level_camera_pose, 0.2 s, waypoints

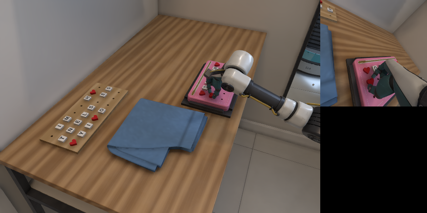R 209 651 842, 0 100 1, -35 -1 94, 10, tips 15 30 124, 15 64 125, 7 45 63, -10 42 56, -22 42 51. Base. Camera 710, 0 65 76, 100 0 0
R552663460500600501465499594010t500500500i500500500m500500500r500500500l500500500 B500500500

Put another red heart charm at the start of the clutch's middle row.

R552663460500600501465499594011t500498500i500502500l501500501
